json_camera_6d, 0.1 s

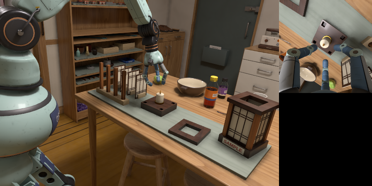R 85 -55 1078, 19 93 32, -74 -8 66, 51, tips 0 -34 146, 29 17 146, -29 17 146. Base. Camera 510, 6 -92 -38
{"arm": {"position": [0.085, -0.055, 1.078], "rotation": [-0.642, 0.358, -0.678, -0.744, -0.076, 0.664], "gripper": 0.051, "thumb": [0.000, -0.034, 0.146], "index": [0.029, 0.017, 0.146], "middle": [-0.029, 0.017, 0.146]}, "base": [0.000, 0.000, 0.000]}

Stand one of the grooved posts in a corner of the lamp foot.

{"arm": {"position": [0.043, -0.090, 1.073], "rotation": [-0.666, 0.325, -0.671, -0.736, -0.143, 0.662], "gripper": 0.052, "thumb": [0.000, -0.034, 0.146], "index": [0.029, 0.017, 0.146], "middle": [-0.030, 0.016, 0.146]}, "base": [0.000, 0.000, 0.000]}
